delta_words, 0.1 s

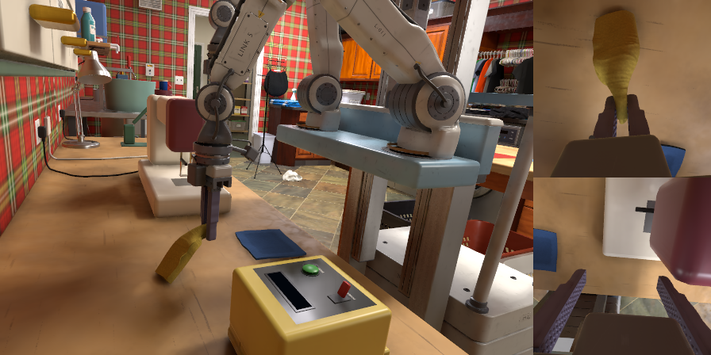R -127 68 942, 0 100 0, -42 0 91, 80. L -89 270 612, 0 100 0, -62 0 78, 10. Camera 344, 2 24 97, 100 -8 0

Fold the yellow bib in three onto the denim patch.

R right 0 L right 36 up 16 away 25 ccw 17 close 5
